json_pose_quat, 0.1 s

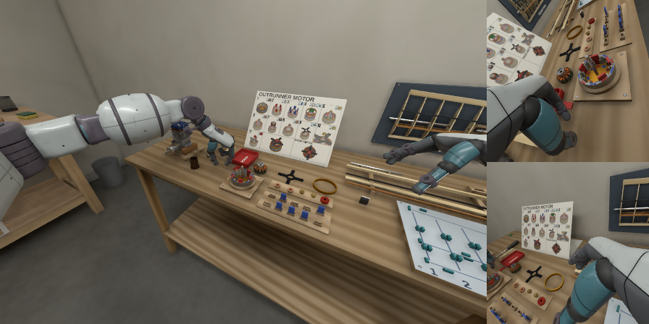R 773 -146 177, -18 65 -74, 97 26 -1, 119, tips 21 -14 152, 30 130 154, 6 130 155. L 763 426 35, 3 13 -99, -59 80 9, 12, tips 21 -36 153, 23 -81 155, 9 -54 93. Base. Head 29 32. Camera 254 43 435, 74 40 -54, 48 -88 0
{"right": {"position": [0.773, -0.146, 0.177], "rotation": [0.290, -0.570, -0.737, -0.217], "gripper": 0.119, "thumb": [0.021, -0.014, 0.152], "index": [0.030, 0.130, 0.154], "middle": [0.006, 0.130, 0.155]}, "left": {"position": [0.763, 0.426, 0.035], "rotation": [0.033, -0.309, 0.949, 0.059], "gripper": 0.012, "thumb": [0.021, -0.036, 0.153], "index": [0.023, -0.081, 0.155], "middle": [0.009, -0.054, 0.093]}, "base": [0.000, 0.000, 0.000], "head": [0.498, 0.567]}

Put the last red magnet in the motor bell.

{"left": {"position": [0.769, 0.419, 0.035], "rotation": [0.034, -0.234, 0.971, 0.038], "thumb": [0.021, -0.035, 0.153], "index": [0.023, -0.082, 0.154]}, "head": [0.496, 0.567]}
